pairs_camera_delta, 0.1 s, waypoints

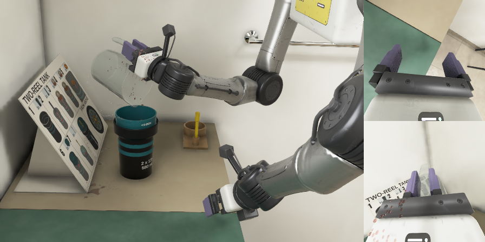R -136 -196 1134, -70 -56 44, 66 -27 70, 22. L 107 188 956, -28 37 88, 93 -11 35, 94. Base. Camera 637, 4 -91 -40

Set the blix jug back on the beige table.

R: position x=-20 y=-9 z=+18 rotation rx=-6.2 ry=+2.6 rz=-6.6 grip=-22 | L: position x=+0 y=+0 z=+0 rotation rx=+0.6 ry=-0.3 rz=+0.1 | base forward=+0 left=+0 turn_left=+0.0
